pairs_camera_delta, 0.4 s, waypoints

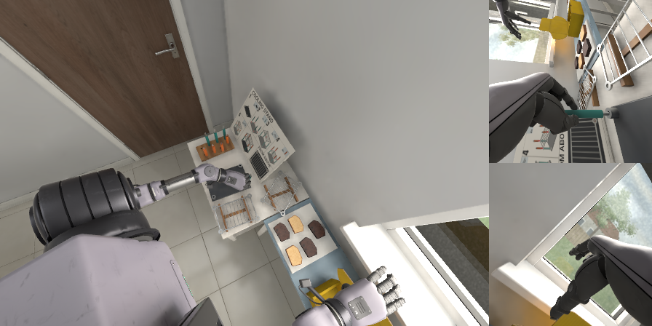R 339 330 500, 65 18 74, 66 -62 -43, 96, tips 15 -12 123, 26 105 124, 5 106 125, -16 106 122, -40 102 103. L 16 84 880, 59 -12 80, -72 -52 46, 2, tips 14 -34 124, 21 -56 125, 5 -45 63, -12 -43 55, -28 -40 50. Base. Head 55 65. Camera 1722, 0 -43 -90

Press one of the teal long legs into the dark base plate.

R: position x=+0 y=+0 z=+0 | L: position x=+1 y=+3 z=+8 grip=-1 thumb thumb_x=+7 thumb_y=-21 thumb_z=-8 index index_x=-2 index_y=+21 index_z=-10 middle middle_x=+0 middle_y=+0 middle_z=+0 ring ring_x=+0 ring_y=+0 ring_z=+0 little little_x=+0 little_y=+1 little_z=+1 | base forward=+0 left=+0 turn_left=+0.0 | head pan=-0.2 tilt=+0.0
